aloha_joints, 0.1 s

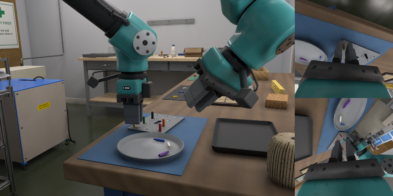R joints -5 50 71 26 67 -61, 705 -112 104, -13 68 -72, -79 37 49, 14. L joints -18 55 81 -24 52 148, 718 68 31, 0 0 -100, 91 40 0, 13. Camera 249 -349 224, 77 60 -22, 62 -79 -2
[-0.308, 0.967, 1.421, -0.425, 0.914, 2.584, 0.14, -0.091, 0.872, 1.239, 0.447, 1.174, -1.057, 0.15]

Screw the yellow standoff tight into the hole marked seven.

[-0.308, 0.967, 1.420, -0.423, 0.914, 2.853, 0.10, -0.091, 0.872, 1.239, 0.447, 1.174, -1.057, 0.15]
